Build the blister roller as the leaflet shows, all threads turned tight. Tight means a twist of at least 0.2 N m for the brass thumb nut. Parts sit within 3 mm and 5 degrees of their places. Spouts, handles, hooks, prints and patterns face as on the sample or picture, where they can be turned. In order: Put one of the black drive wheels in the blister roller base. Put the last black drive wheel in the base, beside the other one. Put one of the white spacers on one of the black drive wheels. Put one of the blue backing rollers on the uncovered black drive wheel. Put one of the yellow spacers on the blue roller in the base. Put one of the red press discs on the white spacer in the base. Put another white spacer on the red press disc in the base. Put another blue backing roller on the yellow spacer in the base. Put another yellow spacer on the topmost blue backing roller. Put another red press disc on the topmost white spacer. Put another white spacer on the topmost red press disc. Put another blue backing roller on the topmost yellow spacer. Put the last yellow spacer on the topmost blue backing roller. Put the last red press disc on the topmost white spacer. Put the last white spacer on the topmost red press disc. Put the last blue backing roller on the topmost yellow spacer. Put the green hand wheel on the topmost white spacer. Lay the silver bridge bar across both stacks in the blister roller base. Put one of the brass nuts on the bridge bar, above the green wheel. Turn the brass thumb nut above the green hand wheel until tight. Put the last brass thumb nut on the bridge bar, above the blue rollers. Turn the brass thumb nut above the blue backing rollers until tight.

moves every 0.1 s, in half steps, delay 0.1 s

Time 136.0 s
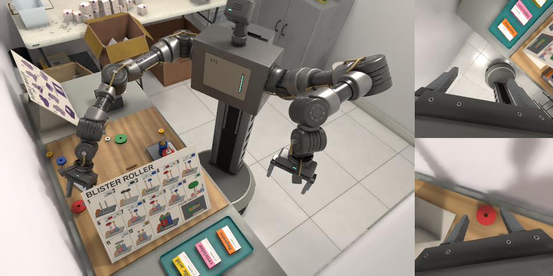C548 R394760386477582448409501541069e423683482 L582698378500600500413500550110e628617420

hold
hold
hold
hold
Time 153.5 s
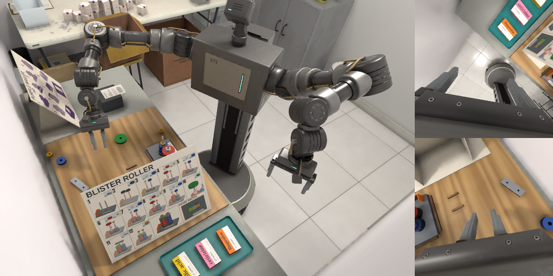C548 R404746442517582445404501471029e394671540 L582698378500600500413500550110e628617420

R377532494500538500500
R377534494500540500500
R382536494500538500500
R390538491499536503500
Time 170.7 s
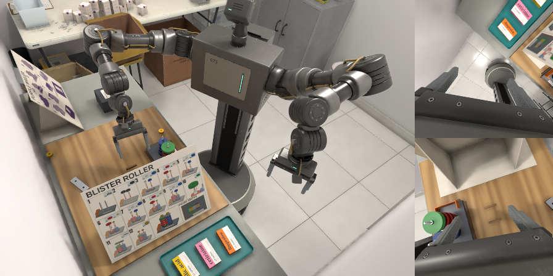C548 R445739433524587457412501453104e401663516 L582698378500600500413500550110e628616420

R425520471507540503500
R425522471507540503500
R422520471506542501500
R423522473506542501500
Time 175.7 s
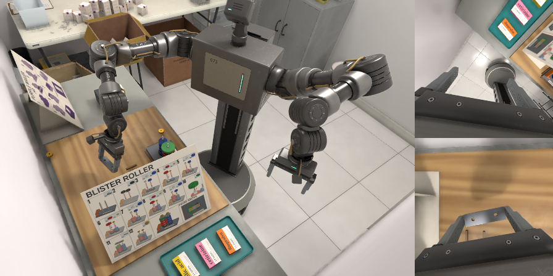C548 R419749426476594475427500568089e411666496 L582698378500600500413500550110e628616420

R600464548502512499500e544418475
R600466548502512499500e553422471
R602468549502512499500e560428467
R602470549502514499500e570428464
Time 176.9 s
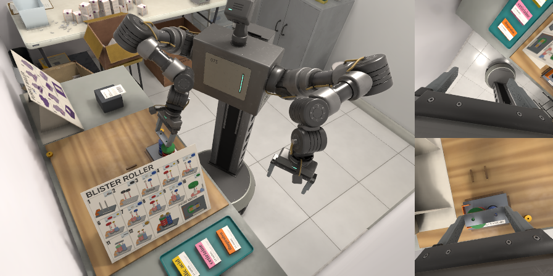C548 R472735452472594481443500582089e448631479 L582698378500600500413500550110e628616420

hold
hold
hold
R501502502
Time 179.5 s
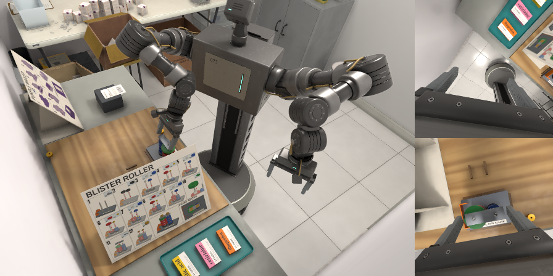C548 R473739453472594481443500582090e449635476 L582698378500600500414500550110e628616420

R448476499498498501460
R417490499498496504471
R394502497496494505500e424508552
R384508497496494505500
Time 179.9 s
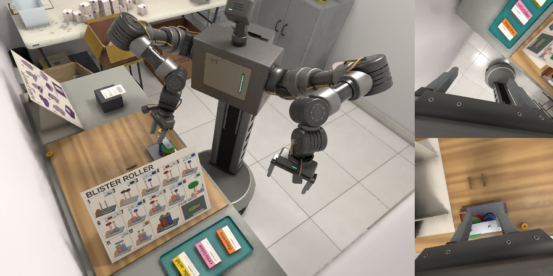C548 R464735452471593479442500582053e440632483 L582698378500600500413500550110e628616420

R384510497495494506500
R385512499495494506500
R384514497495494506500
R384516497496494505500
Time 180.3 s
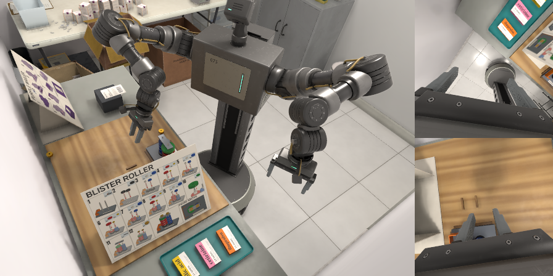C548 R438737451468591475438500579040e423636495 L582698378500600500414500550110e628616420

R384518497497492507540e426556572
R384520497495492506540
R384520497495494506540e437566577
R385520499495494506540e451556570
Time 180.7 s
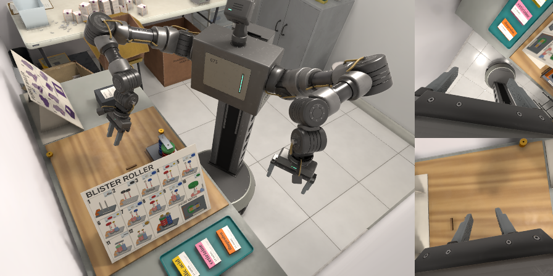C548 R418741450467590471435500576050e408647510 L582698378500600500413500550110e628616420

R384520497495494506532
R387520495495492506500e467548559
R387522495495492506500e471554556
R388524496495494506500
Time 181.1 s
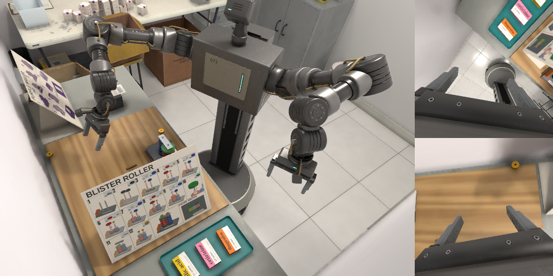C548 R392745449465587467431500572097e399657523 L582698378500600500413500550110e628616420

R388524496493494505500
R390526495493494505500
R389526493493494505500
R391528492495492506500
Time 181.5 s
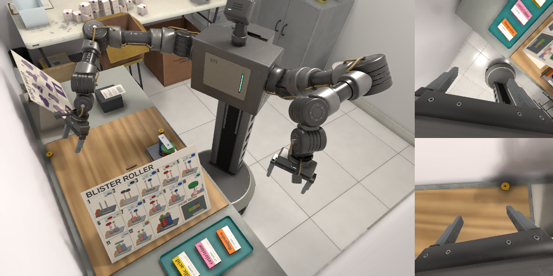C548 R372750448464585463429500570097e396666531 L582698378500600500414500550110e628616420

R392532494495492506500e496546498
R397536495495494503500
R419534495495496503460
R447528493495496503460
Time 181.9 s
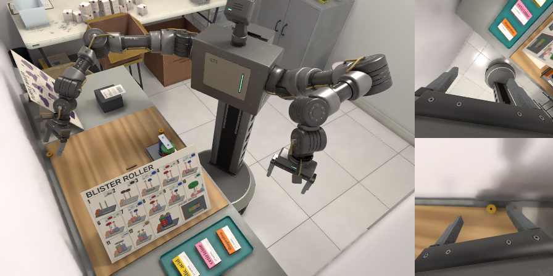C548 R348758448463583459425500567097e395674530 L582698378500600500413500550110e628616420

R476520493497496502460
R494508495498498501460
hold
hold
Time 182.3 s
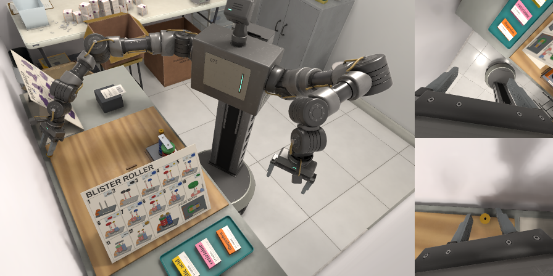C548 R342761447462582457424500565044e396679527 L582698378500600500414500550110e628616420

hold
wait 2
R502508499
R502520499
R502528499
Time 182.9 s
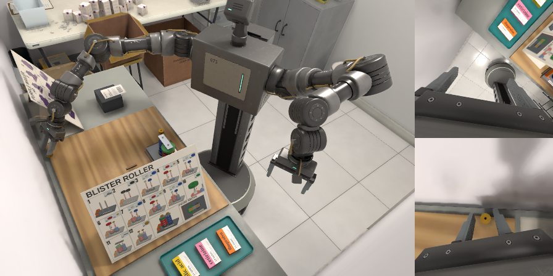C548 R343761447462582457424500565040e396679527 L582698378500600500414500550110e628616420

R499528498
R500524500
R500516500
R502508499
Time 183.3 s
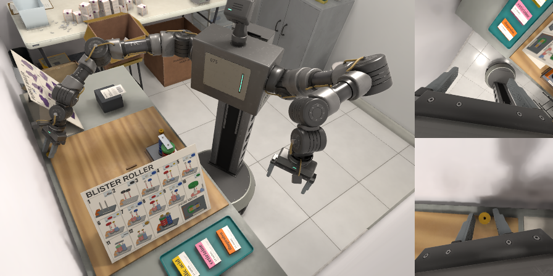C548 R343767447462582457424500565040e396682526 L582698378500600500414500550110e628616420

hold
R500500500
R500498500500500500460
hold
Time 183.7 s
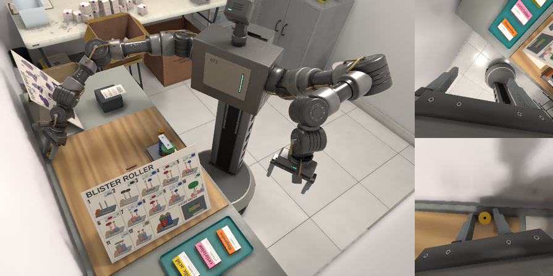C548 R343768446462582457424500565040e396683526 L582698378500600500413500550110e628616420

hold
hold
R500498500
R503488501
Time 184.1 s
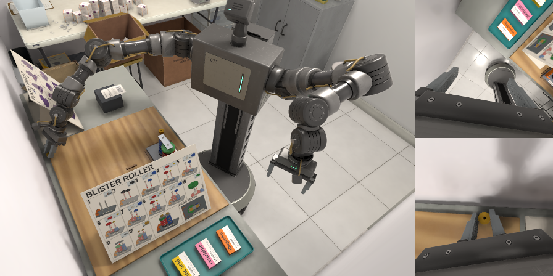C548 R343768446462582457424500565025e396683526 L582698378500600500413500550110e628616420

R510476500500496500500
R532464500500486500500
R555460499500476500500
R577462499500466500500
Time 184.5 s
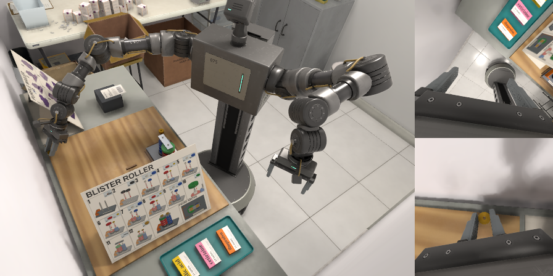C548 R347763446465582455421500561025e395680528 L582698378500600500413500550110e628616420

R588466498499462498500
R591468498499460498500
R590470497502460499500e498472536
R593472497502458499500e499472527
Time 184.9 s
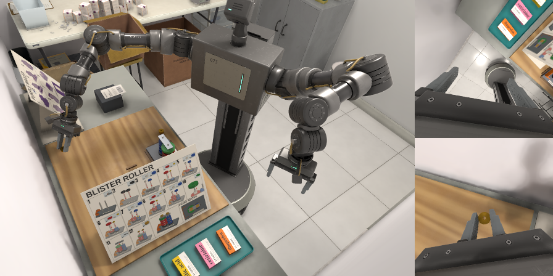C548 R361757446476582448409500542025e394675538 L582698378500600500413500550110e628616420

R594472496500458500500
R593474497499460498500
R593474497499460498500
R591476498502458499500
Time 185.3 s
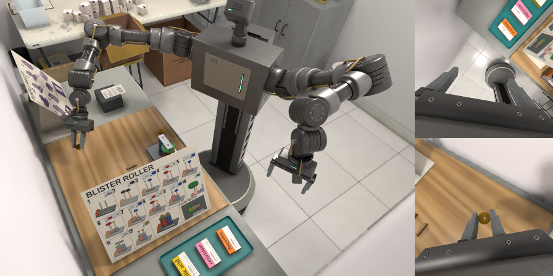C548 R382751446493582443401500512025e393670543 L582698378500600500413500550110e628617420

R591476498502458499500
R591478498500460500500
R594476499499460498500
R594478499500460500500e503478491
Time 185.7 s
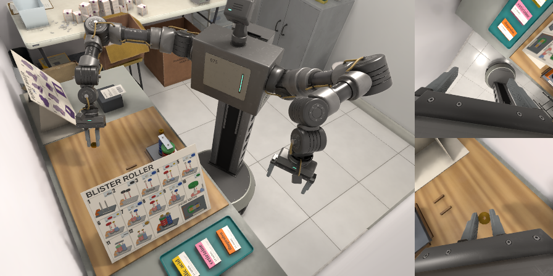C548 R400746446509582443401499484025e394668544 L582698378500600500413500550110e628616420

R591478498502460499500
R591478498500460500500
R589480500499460498500
R590480501500460500500
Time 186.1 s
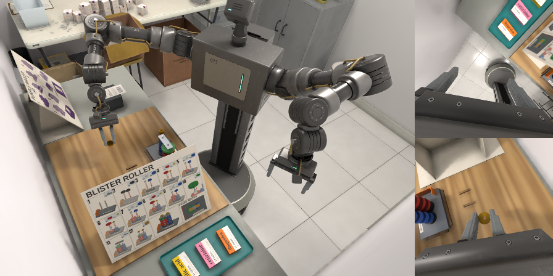C548 R416743446522582447408500461025e394664541 L582698378500600500413500550110e628616420

R590480501502460499500
R592480500500460500500
R592482500499460498500e511480459
R592482500500458500500
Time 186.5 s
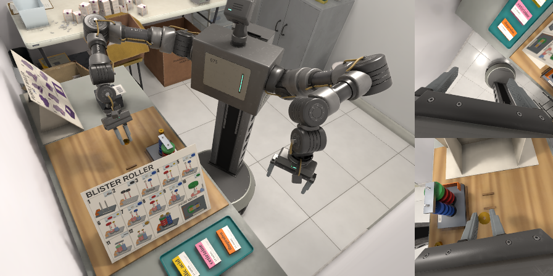C548 R434739447536582456422500437025e396661536 L582698378500600500414500550110e628616420

R589484500502460499500
R590484501502460499500
R590486501499460498500
R590486501500460500500
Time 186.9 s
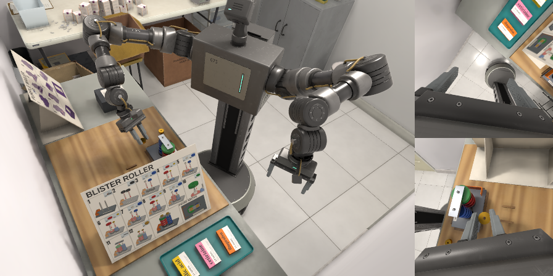C548 R455735447548582469446500416025e399657526 L582698378500600500413500550110e628616420

R589488502500460500500
R586490502500462500500e533482434
R580498501499464498500e534488436
R559504501500474500500
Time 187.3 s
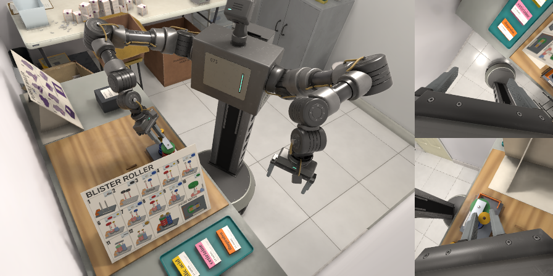C548 R473733447555582483470500404025e404654513 L582698378500600500414500550110e628616420

R539508500500482500500
R517506500
R506504501
hold
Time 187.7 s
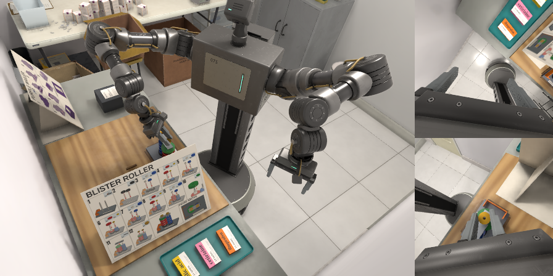C548 R480734447556582489481500402025e408653505 L582698378500600500413500550110e628616420

hold
hold
R501502502
R499506503
R499508503
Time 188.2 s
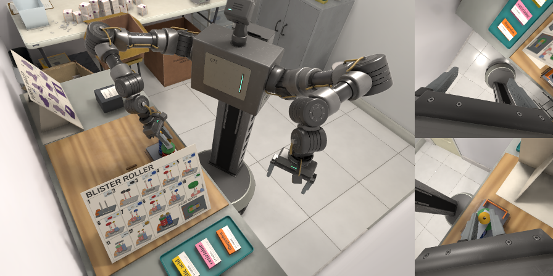C548 R480735448556582489481500402025e408654506 L582698378500600500413500550110e628616420

R498508501
R500508500
R500508500
R500510500
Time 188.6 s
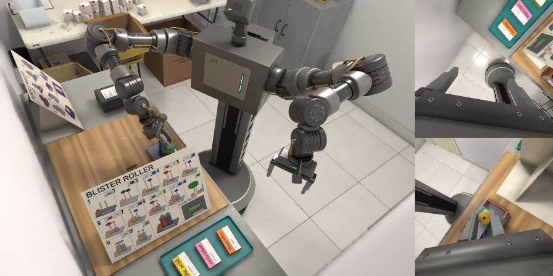C548 R479736448556582489481500402025e408655505 L582698378500600500413500550110e628616420

R500510500
hold
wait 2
R500502500500500500510
hold
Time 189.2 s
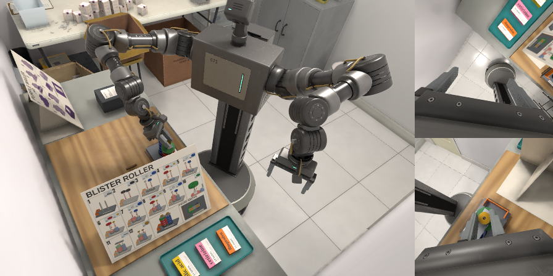C548 R480738448556582489481500402025e408656505 L582698378500600500413500550110e628616420

hold
R500502500
R500500500499500503500
R498500501500500507500
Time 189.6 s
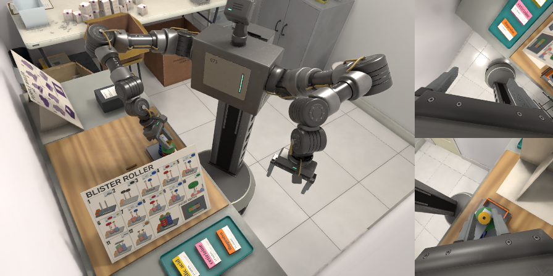C548 R479738448556582489481500402035e408656505 L582698378500600500414500550110e628616420

R498500501503500515500
R500498500505500525500
R500498500508500533500
R498500501509500538500
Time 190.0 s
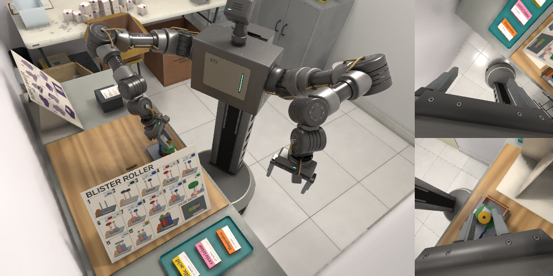C548 R479738448550586490481500402035e411652502 L582698378500600500413500550110e628616420

R496502501509500538500
R496502501507500539500e573446448
R496502501507500539500
R496504501507500539500
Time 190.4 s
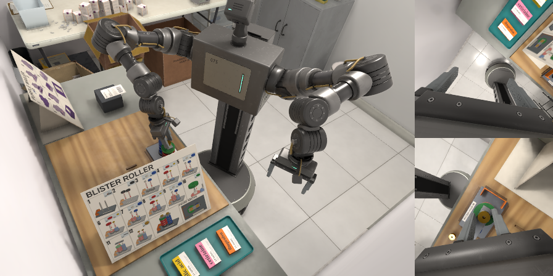C548 R479738448527596495481500402035e423642492 L582698378500600500413500550110e628616420

R496504501507500532500
R498504501506500523500
R497502502503500512500
hold
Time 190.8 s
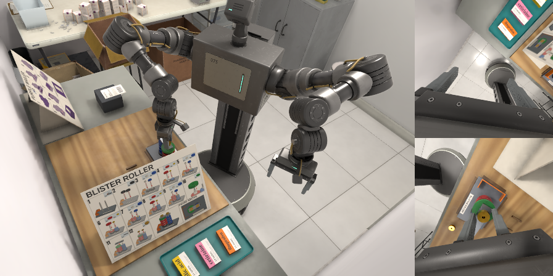C548 R478739448504600499481500402035e437636483 L582698378500600500413500550110e628616420

hold
hold
hold
R502500499500500500464
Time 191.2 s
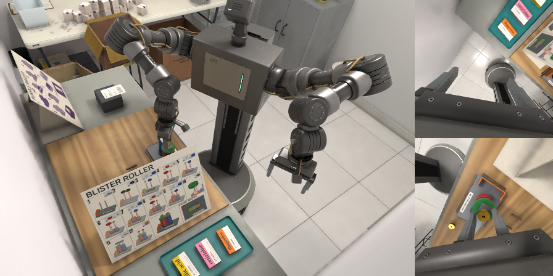C548 R477739448500600500481500402035e438635483 L582698378500600500414500550110e628616420

hold
hold
hold
hold
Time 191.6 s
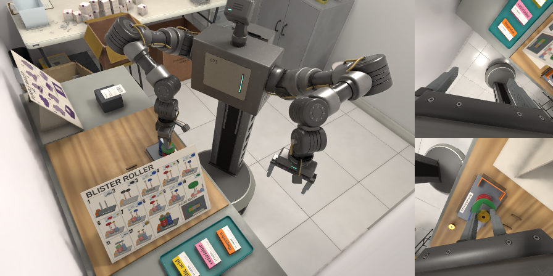C548 R478739448500600500481500402026e438635483 L582698378500600500414500550110e628616420

hold
R500500500500506500500
R500500500500546500500
R500500500500590500500
R500500500500616500500e492512498
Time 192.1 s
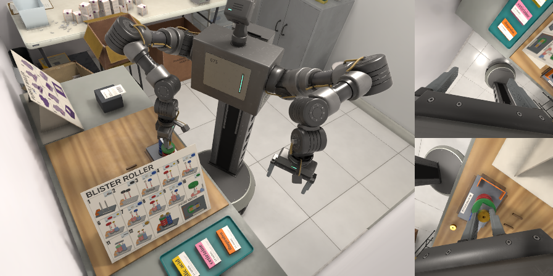C548 R478739448500600500471500404025e438636483 L582698378500600500413500550110e628616420

R500500500500620500500
R500500500500622500500
R500500500500622500500
R500500500500622500500e492514498
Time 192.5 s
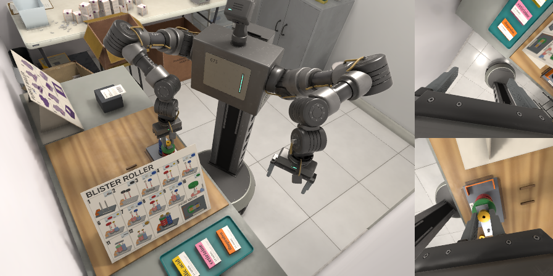C548 R478739448500600500411500455025e436639482 L582698378500600500413500550110e628616420

R500500500500622500500
R500500500500622500500
R500500500500622500500e496512498
R500500500502620499500
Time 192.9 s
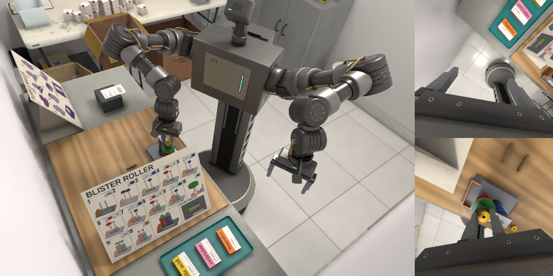C548 R478739448500600500404500527025e434642482 L582698378500600500413500550110e628616420

R500500500502620499500
R500500500500622500500e492514498
R500500500500622500500
R500500500500622500500
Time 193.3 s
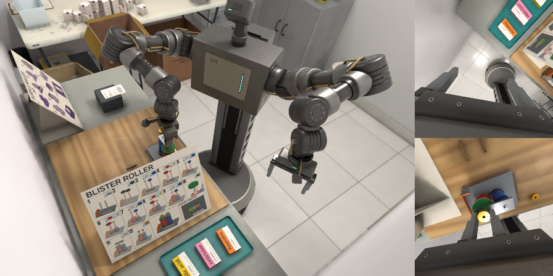C548 R478739448500600500464500593025e432645482 L582698378500600500413500550110e628616420

R500500500500622500500e496512498
R500500500500622500500
R500500500500622500500
R500500500502622499500e499506498
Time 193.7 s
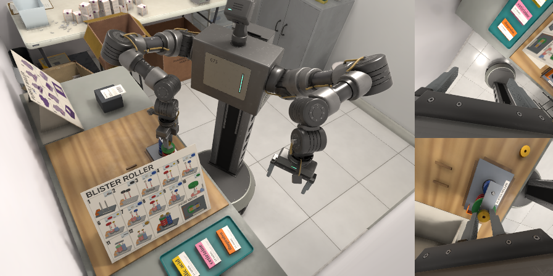C548 R478739448500600500545500589025e431647481 L582698378500600500414500550110e628616420

R500500500502622499500e506488501
R500500500500622500500
R500500500500614500500e500500500
R500500500500576500500
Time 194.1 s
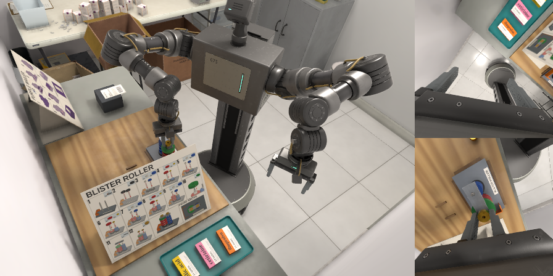C548 R478739448500600500597500526025e432647481 L582698378500600500414500550110e628616420

hold
R500500500500506500500
hold
hold
